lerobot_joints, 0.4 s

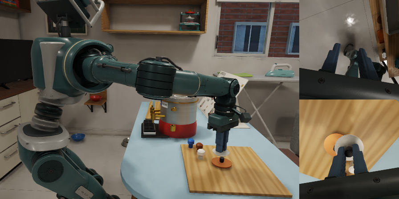R joints 97 88 -107 95 -91 81 -86, 377 -523 94, 0 -1 -100, -100 -6 0, 15. L joints 89 78 -80 107 93 -98 -130, 402 401 192, 0 0 -100, 35 -94 0, 34. Torso joints 337. Base. Camera -229 -949 428, 56 79 -24, 82 -58 2
{"right_j1.pos": 97.3, "right_j2.pos": 88.1, "right_j3.pos": -106.5, "right_j4.pos": 95.2, "right_j5.pos": -91.2, "right_j6.pos": 80.5, "right_j7.pos": -86.2, "right_grip.pos": 13, "left_j1.pos": 89.1, "left_j2.pos": 78.2, "left_j3.pos": -80.2, "left_j4.pos": 107.2, "left_j5.pos": 92.6, "left_j6.pos": -98.4, "left_j7.pos": -130.3, "left_grip.pos": 31, "t1.pos": 337.0, "forward.pos": 0.0, "left.pos": 0.0, "turn_left.pos": 0.0}

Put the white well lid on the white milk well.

{"right_j1.pos": 101.9, "right_j2.pos": 78.7, "right_j3.pos": -102.9, "right_j4.pos": 103.6, "right_j5.pos": -88.4, "right_j6.pos": 88.2, "right_j7.pos": -68.7, "right_grip.pos": 10, "left_j1.pos": 89.1, "left_j2.pos": 78.3, "left_j3.pos": -80.2, "left_j4.pos": 107.2, "left_j5.pos": 92.6, "left_j6.pos": -98.4, "left_j7.pos": -130.3, "left_grip.pos": 31, "t1.pos": 337.2, "forward.pos": 0.1, "left.pos": 0.1, "turn_left.pos": 0.0}
